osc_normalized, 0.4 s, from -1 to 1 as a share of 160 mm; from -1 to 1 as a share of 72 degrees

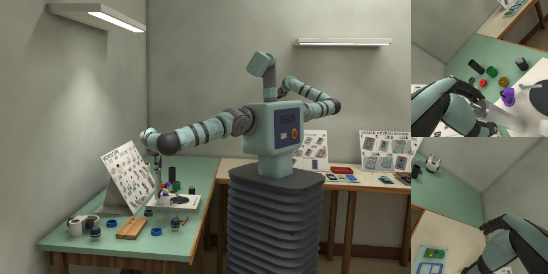R 303 -477 425, 0 0 -100, 100 6 0, 81, tips 13 -10 103, 18 89 104, 3 90 105. L 444 319 172, -1 1 -100, -62 78 1, 39, tips 13 -13 104, 20 -65 105, 5 -65 105. Base. Camera -829 1376 631, 66 -73 -17, -74 -67 2

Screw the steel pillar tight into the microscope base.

[0.000, 0.000, 0.000, 0.000, 0.000, 0.000, -1.00, 0.000, 0.000, 0.000, 0.000, 0.000, 0.000, 0.000, 0.000, 0.000, -0.006, -0.004, 0.002, 0.002, 0.003, 0.616, 0.02, 0.000, 0.000, 0.000, 0.000, 0.000, 0.000, 0.000, 0.000, 0.000, 0.000, 0.000, 0.000]
